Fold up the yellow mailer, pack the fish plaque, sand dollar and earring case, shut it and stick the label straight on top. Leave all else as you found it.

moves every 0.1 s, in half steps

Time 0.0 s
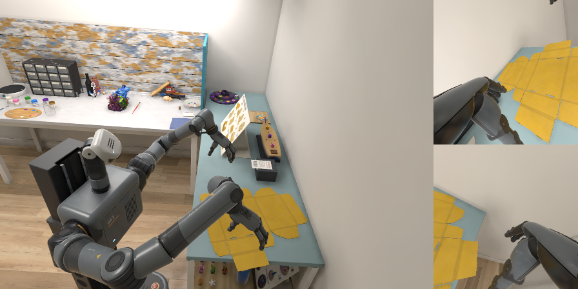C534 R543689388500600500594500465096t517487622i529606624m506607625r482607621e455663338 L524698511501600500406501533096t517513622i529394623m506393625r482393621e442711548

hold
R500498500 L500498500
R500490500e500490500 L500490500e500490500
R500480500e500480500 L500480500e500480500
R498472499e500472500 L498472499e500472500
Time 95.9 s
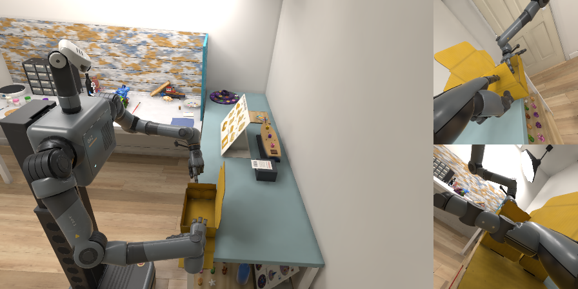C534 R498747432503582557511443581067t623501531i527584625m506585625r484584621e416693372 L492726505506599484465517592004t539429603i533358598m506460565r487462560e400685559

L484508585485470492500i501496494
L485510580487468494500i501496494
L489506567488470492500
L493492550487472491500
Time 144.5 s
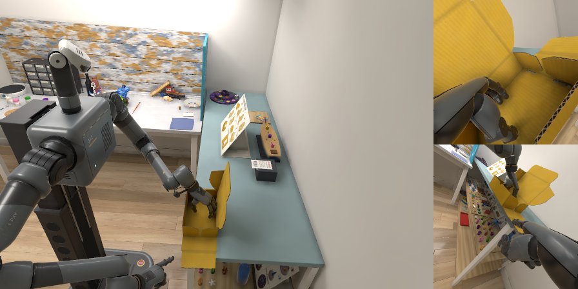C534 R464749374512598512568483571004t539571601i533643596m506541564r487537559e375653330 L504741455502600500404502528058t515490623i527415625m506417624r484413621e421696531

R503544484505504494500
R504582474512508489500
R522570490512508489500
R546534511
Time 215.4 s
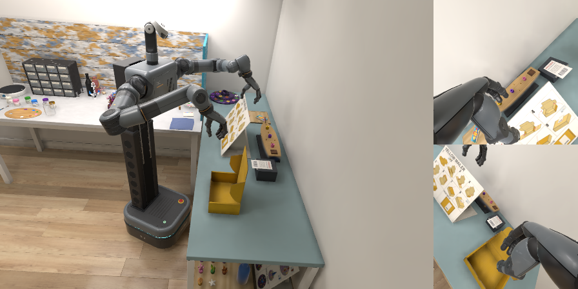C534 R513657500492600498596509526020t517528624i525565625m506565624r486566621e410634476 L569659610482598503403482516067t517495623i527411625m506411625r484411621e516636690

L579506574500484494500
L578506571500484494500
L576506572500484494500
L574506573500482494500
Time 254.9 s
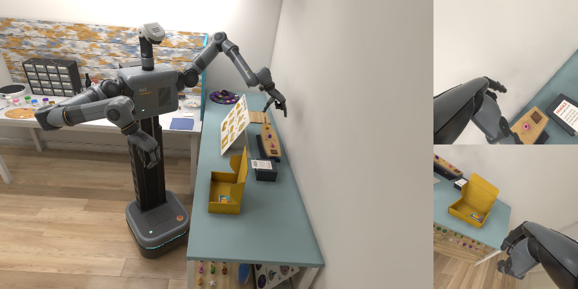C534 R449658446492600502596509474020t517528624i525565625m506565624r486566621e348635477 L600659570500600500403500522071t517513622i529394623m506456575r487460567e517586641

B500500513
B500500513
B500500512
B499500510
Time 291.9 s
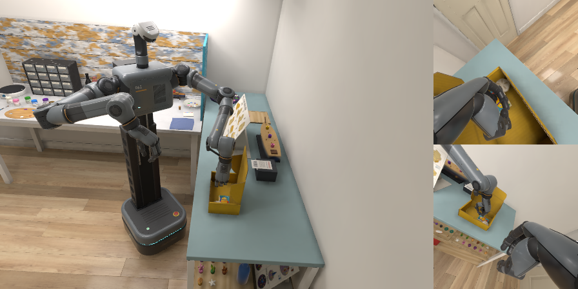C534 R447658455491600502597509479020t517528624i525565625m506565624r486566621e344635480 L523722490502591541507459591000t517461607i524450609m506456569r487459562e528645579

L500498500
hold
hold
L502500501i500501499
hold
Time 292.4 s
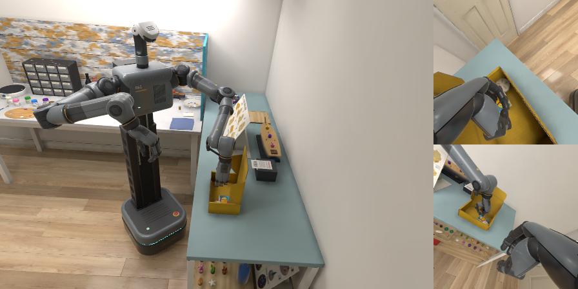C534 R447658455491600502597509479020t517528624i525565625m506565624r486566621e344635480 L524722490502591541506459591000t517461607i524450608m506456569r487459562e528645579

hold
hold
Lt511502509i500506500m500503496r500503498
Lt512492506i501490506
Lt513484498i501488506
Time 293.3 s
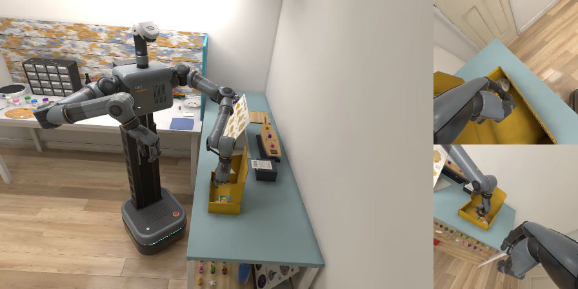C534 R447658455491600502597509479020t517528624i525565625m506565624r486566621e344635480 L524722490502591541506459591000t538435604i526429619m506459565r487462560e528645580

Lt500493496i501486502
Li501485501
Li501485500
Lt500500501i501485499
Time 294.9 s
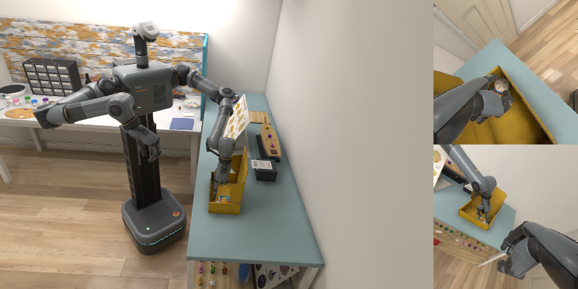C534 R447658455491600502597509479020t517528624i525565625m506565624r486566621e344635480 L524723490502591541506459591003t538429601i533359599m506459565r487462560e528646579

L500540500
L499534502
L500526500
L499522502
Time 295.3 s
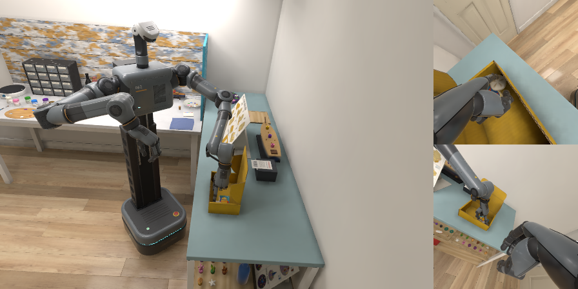C534 R447658455491600502597509479020t517528624i525565625m506565624r486566621e344635480 L524731490502591541506459591004t538429601i533357597m506459565r487462560e526650578

L499520502
L500514500
L500506500
hold
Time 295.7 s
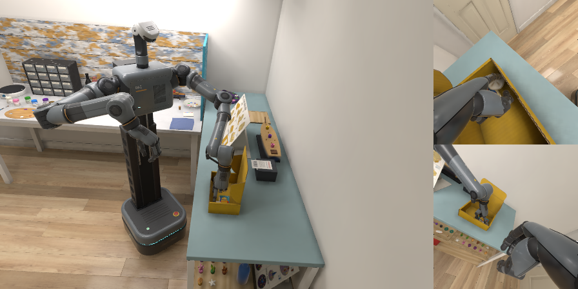C534 R447658455491600502597509479020t517528624i525565625m506565624r486566621e344635480 L523734490502591541506459591004t538429601i533357596m506459565r487462560e525652578

hold
L503502503
L505504504
L508504507
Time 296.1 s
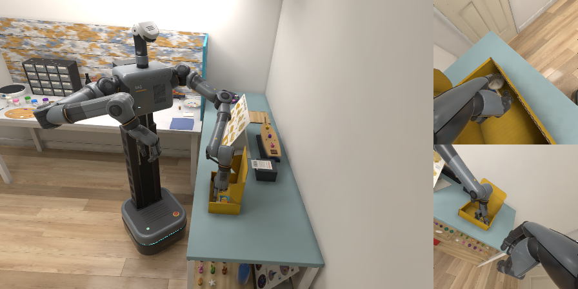C534 R447658455491600502597509479020t517528624i525565625m506565624r486566621e344635480 L524735490502591541507459591004t538429601i533357596m506459565r487462560e525652578

L509502511i500501502
L511502512i500502503
L512502511i499504505
L509502511i500501500
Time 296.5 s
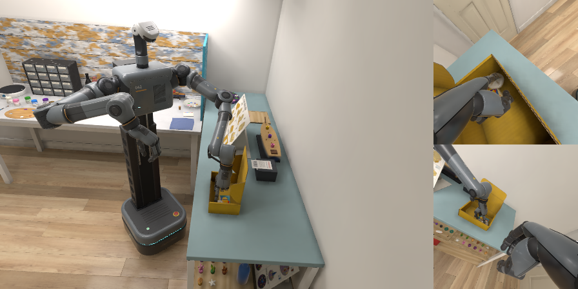C534 R447658455492600502597509479020t517528624i525565625m506565624r486566621e344635481 L526735492502592540507460591004t538429601i533356595m506459565r487462560e527652580

L509502511i500497496e505492504
L511502512
L511500509i500501500
L506500505i500500499
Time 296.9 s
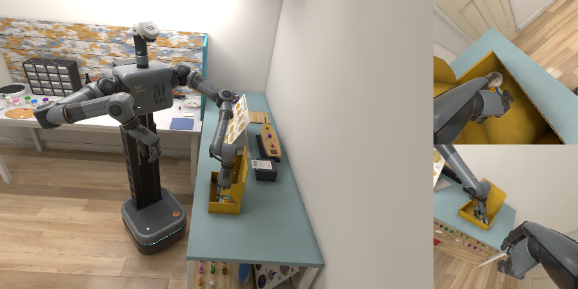C534 R447658455491600502597509479020t517528624i525565625m506565624r486566621e344635480 L528735495502591541507459591005t538429601i534354592m506459565r487462560e528651582

Li500502502
Li499506508
Li499508510
Li499508510
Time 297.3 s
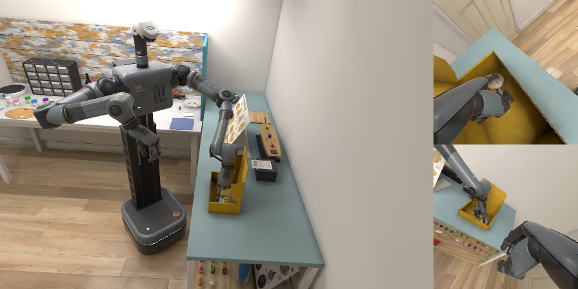C534 R447658455492600502597509479020t517528624i525565625m506565624r486566621e344635480 L528735494502592540507460591004t538429601i533357596m506459565r487462560e528651582

Li499509510
L500504503
Li499504504
Li500499498
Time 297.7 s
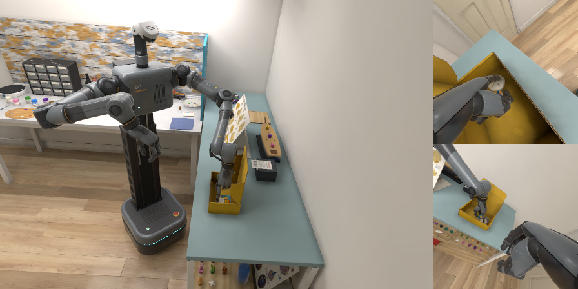C534 R447658455492600502597509479020t517528624i525565625m506565624r486566621e344635480 L528734494502592539507461592002t538429601i533361601m506459565r487462560e528650582

Li501496494
L505504504i501496494
L509502505i501494492
L513498503
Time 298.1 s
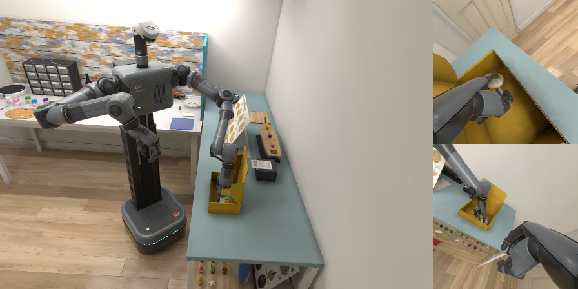C534 R447658455491600502597509479020t517528624i525565625m506565624r486566621e344635480 L529735495502591540507460591005t538429601i534355593m506459565r487462560e528651582

L514496505i500500502
L514496505i499504506
L516496506
L514498505i499508510
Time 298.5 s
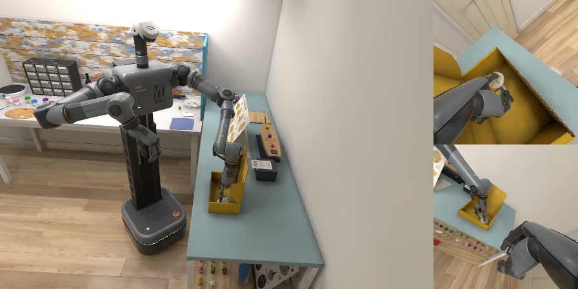C534 R447658455492600502597509479020t517528624i525565625m506565624r486566621e344635480 L532734496502591540507460591005t538429601i534355594m506459565r487462560e529650583

Li499508510
L502502501i499509509
Li500502503
Li500497495
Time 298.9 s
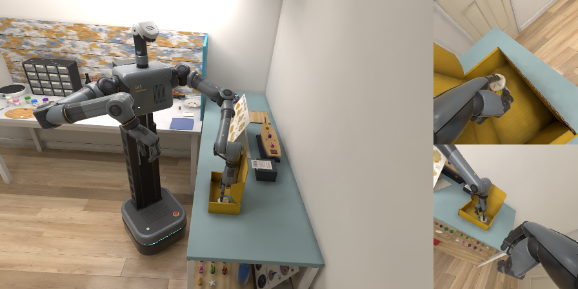C534 R447658455492600502597509479020t517528624i525565625m506565624r486566621e344635480 L533733496502592540506460592002t538429601i533360599m506459565r487462560e529650584

hold
Li501496494
Li500496495
Li500498498
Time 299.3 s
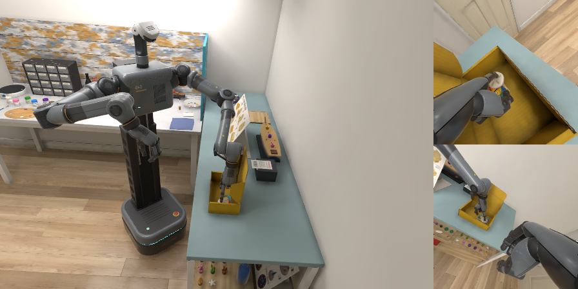C534 R447658455491600502597509479020t517528624i525565625m506565624r486566621e344635480 L533734496502591541506459591005t538429601i534354592m506459565r487462560e529650583

Li500502503
Li499504506
L500492500i499504506
L500482500i499505507
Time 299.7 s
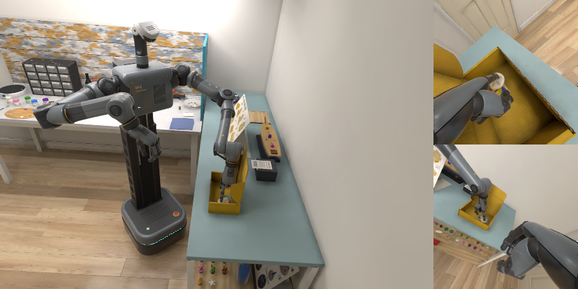C534 R447658455491600502597509479020t517528624i525565625m506565624r486566621e344635480 L533732496502591541506459591004t538429601i533357597m506459565r487462560e529650583

L497456503i499506507
L492424509i500500499
L491404511500496497500i500497496e522450527
L491398513498492499500e520446528
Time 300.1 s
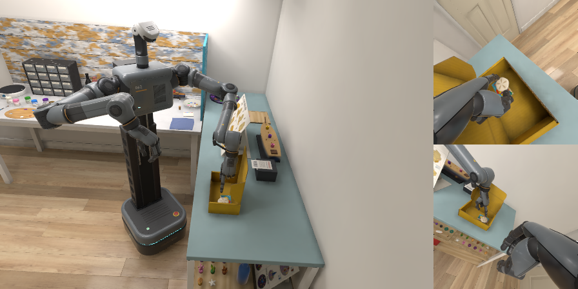C534 R447658455491600502597509479020t517528624i525565625m506565624r486566621e344635480 L531716498503592540504460591003t538428601i533358597m506459565r487462560e532643588

L492394512497486497500
L495396509494476495500
L496400507491470495500
L496400507491468495500
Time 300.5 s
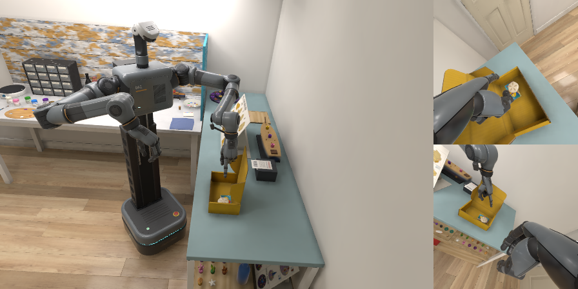C534 R447658455491600502597509479020t517528624i525565625m506565624r486566621e344635480 L530693500499594534485466593004t538428601i533357596m506459565r487462560e536632595

L498402509491466495500
L499404510490466494500e503452524
L505410518490466494500e502456528
L513416530491466492500e501462538
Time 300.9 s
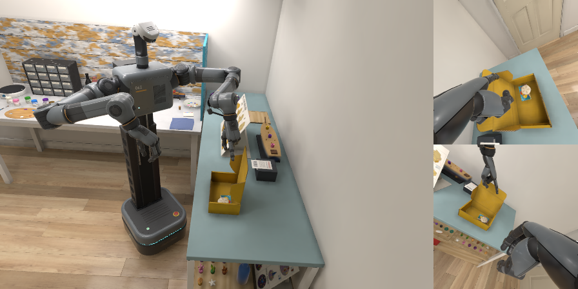C534 R447658455491600502597509479020t517528624i525565625m506565624r486566621e345635480 L531673503495597525460475588004t538428601i533357596m506459565r487462560e537623602

L529430549492468493500
L544444568491470495500
L555466580493474496500
L559482584494480495500
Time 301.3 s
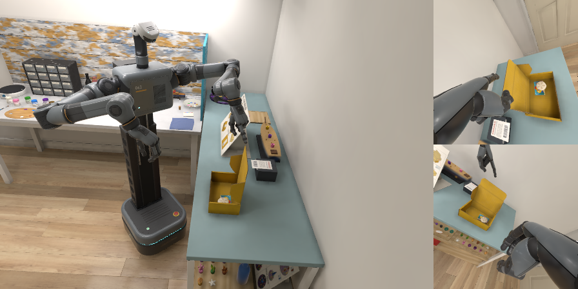C534 R447658455492600502597509479020t517528624i525565625m506565624r486566621e345635480 L541662517495598517441483579004t538428601i533357596m506459565r487462560e536617618

L562492584495484496500
L562496584497484497500
L561496582497484497500
L559496584494484498500
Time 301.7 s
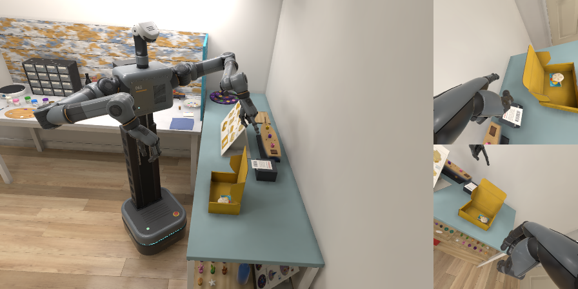C534 R447658455491600502597509479020t517528624i525565625m506565624r486566621e345635480 L555661536495599513431488571004t538428601i533357596m506459565r487462560e531612637

L561496585494484498500
L562496587495484496500
L561496585495484496500
L562496584495484496500
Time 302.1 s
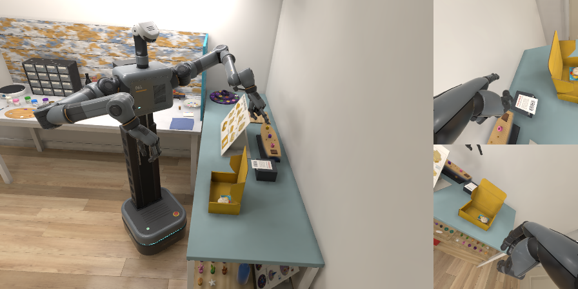C534 R447658455491600502597509479020t517528624i525565625m506565624r486566621e345635480 L568660555496600508423492563004t538428601i533357596m506459565r487462560e521606651

L562496584495482496500
L562496584495482496500
L561496585495484496500
L561496585494484498500e469490526
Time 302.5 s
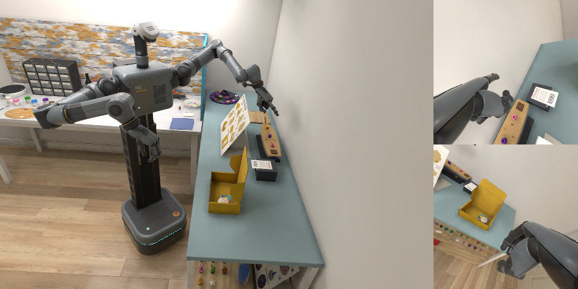C534 R447658455491600502597509479020t517528624i525565625m506565624r486566621e345635480 L582660573498600503415497553004t538428601i533357596m506459565r487462560e512601659

L562496584494484498500
L561496582495484496500
L544498560497488497500
L517498523
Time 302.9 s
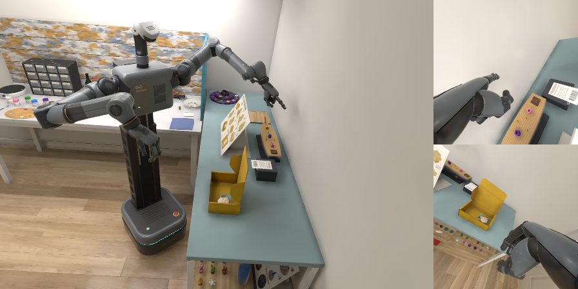C534 R447658455491600502597509479020t517528624i525565625m506565624r486566621e344635480 L594659588499600500410500544004t538428601i533357596m506459565r487462560e508600663

hold
L498498499
hold
L500500500
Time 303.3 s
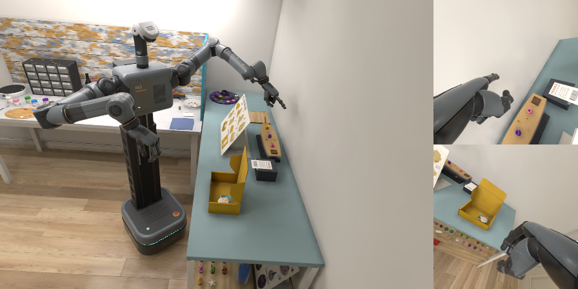C534 R447658455491600502597509479020t517528624i525565625m506565624r486566621e344635480 L593659588500600500410500544004t538428601i533357596m506459565r487462560e508600663

Lt500503503i500503503m500501501
Lt498518515i499510511m500501517r500503508
Lt492548524i497524520m500483545r501498535
Lt487570518i496531522m500455554r498469557
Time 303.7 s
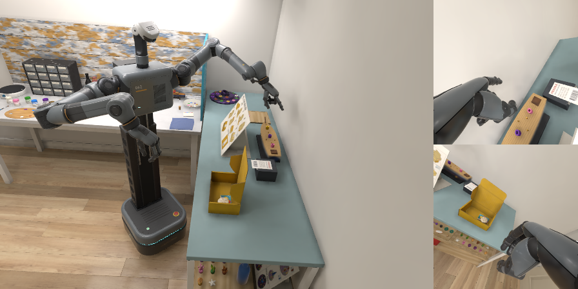C534 R447658455491600502597509479020t517528624i525565625m506565624r486566621e344635480 L593659588500600500410500544018t536448617i532369608m506460587r488466573e508600663

Lt484557507m500437537r495432549
Lt487534499m500451514r495442524
Lt491517496i499506502m500476501r497468503
Lt496510497m500491499r499486498
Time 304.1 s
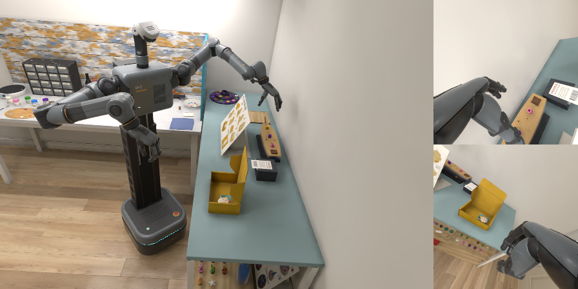C534 R447658455491600502597509479020t517528624i525565625m506565624r486566621e344635480 L593659588500600500410500544096t519507624i529393623m506397625r483402623e508600663

Lr499491498
Li500500501
Lt499501500
Lr500499500
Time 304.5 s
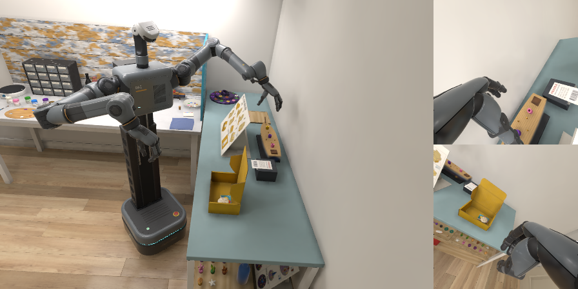C534 R447658455491600502597509479020t517528624i525565625m506565624r486566621e344635480 L593659588500600500410500544096t517512622i529394623m506393624r482393621e508600663

hold
B500500502
B501500511
B501500526
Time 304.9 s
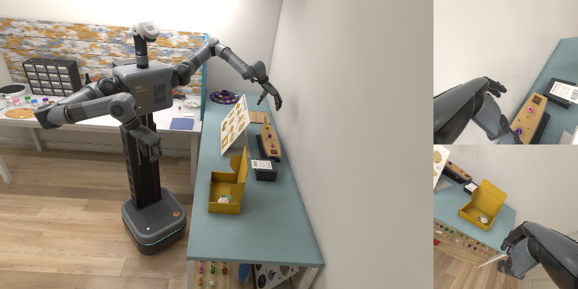C534 R448658455492600502598509480020t517528624i525565625m506565624r486566621e346635480 L593659589500600500410500544096t517513622i529394623m506393624r482393621e507600664

L500500503 B502500542
R505500504 B503500554
R506498505 L503502505 B503500563
L503502505 B503500569
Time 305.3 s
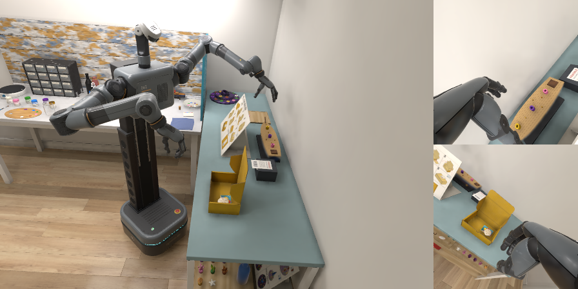C534 R470658463491600501599509495020t517528624i525565625m506565624r486566621e365635471 L593659617500600500404500529096t517513622i529394623m506393624r482393621e496600677

L500500503500498500500 B504500572
B504500571
L498498499 B503500567
B503500561
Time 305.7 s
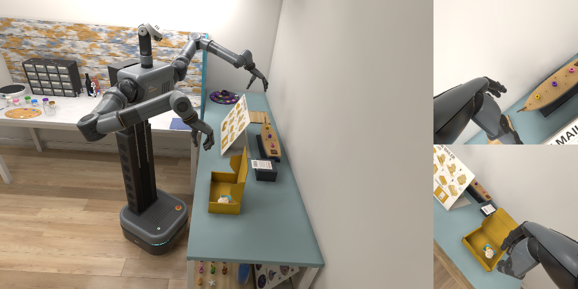C534 R498658478491600499598509516020t517528624i525565625m506565624r486566621e394635463 L585659655500600500400500507096t517513622i529394623m506393624r482393621e478600693

B503500551
B502500538
L498500496 B501500523
R497500495 L500498494 B500500509
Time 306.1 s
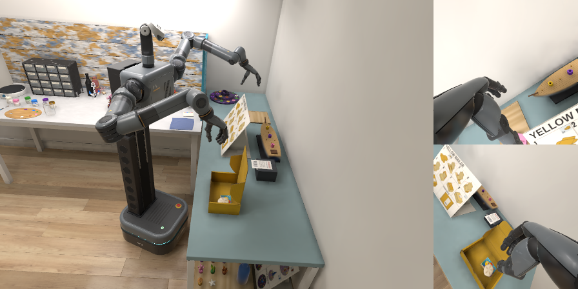C534 R513658490491600497595509529020t517528624i525565625m506565624r486566621e411635462 L577659676500600500400500495096t517513622i529394623m506393624r482393621e466600700

L501498493
L500498494500502500500
hold
hold
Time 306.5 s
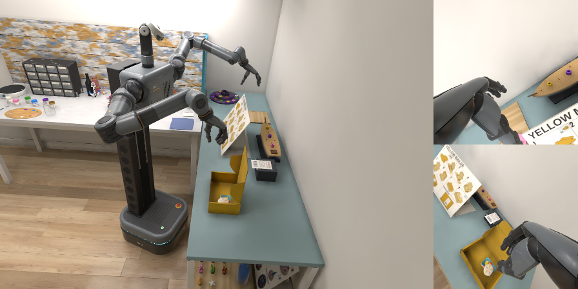C534 R512658489492600498595509529020t517528624i525565625m506565624r486566621e411635462 L577659675500600500400500496096t517513622i529394623m506393624r482393621e466600700

R499500502
hold
hold
hold
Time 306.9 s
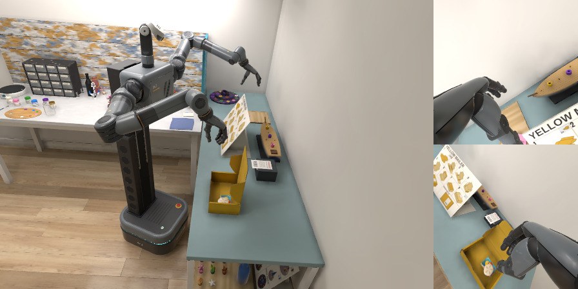C534 R512658489492600498595509528020t517528624i525565625m506565624r486566621e410635462 L577659675500600500400500496096t517513622i529394623m506393624r482393621e466600700

L512510532500516500500t500495501i499510501m500506500r501506500
L524522564500530500500t500489501i498516501m500511500r501511500
L528526578498534499500t500489501i499514501m500512500r501512500
L529528579498536499500t500488500i499505500m500512500r501512500
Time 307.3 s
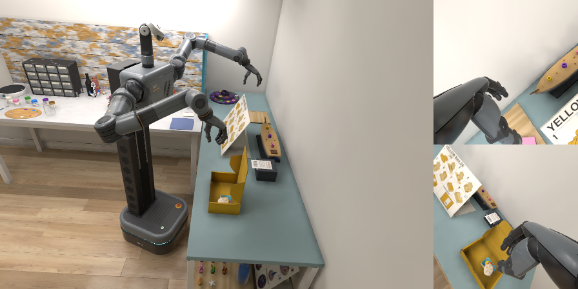C534 R512658489492600498595509528020t517528624i525565625m506565624r486566621e410635462 L582663688500600499401500517077t517501623i527410625m506405624r483405621e469602700

L528532578500536500500t500494500i500503500m500505500r500505500
L525538572501536498500t500495500m500505500r500505500
L521554564500532497500t500492501i500506500m500502500
L515568556500526497500t500498500i500501500m500502500r500502500
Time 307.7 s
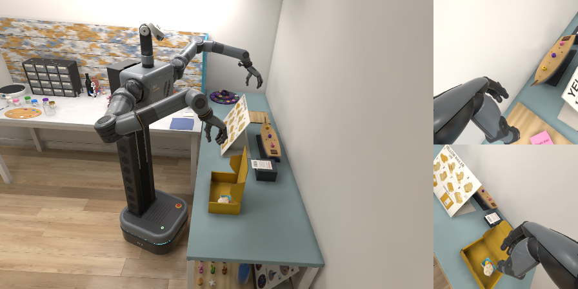C534 R512658489492600498595509529020t517528624i525565625m506565624r486566621e410635462 L587674704500600499409500541063t517493624i527414625m506411624r484412621e480607699

L505582539501518498500i500499500
L497588524501510498500
L491590511
L487588502
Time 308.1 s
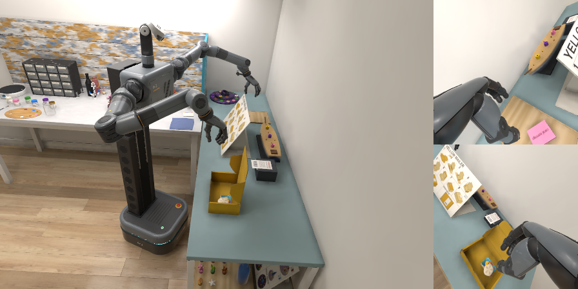C534 R512658489492600498595509529020t517528624i525565625m506565624r486566621e410635462 L587691708500600500412500547066t517494623i527412625m506412625r484412621e488612696

L486588501
L486590501
L489592501
L489584501
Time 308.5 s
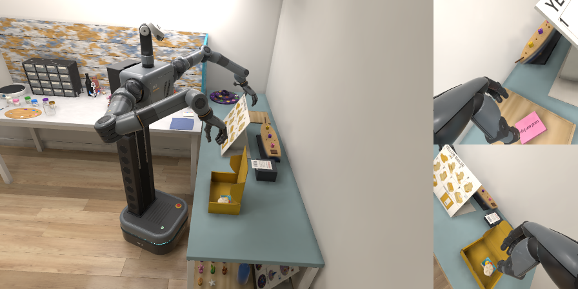C534 R512658489492600498595509528020t517528624i525565625m506565624r486566621e410635462 L584711708500600500412500547066t517494623i527412625m506412625r484412621e493619695

L492552501
L497516500
hold
hold
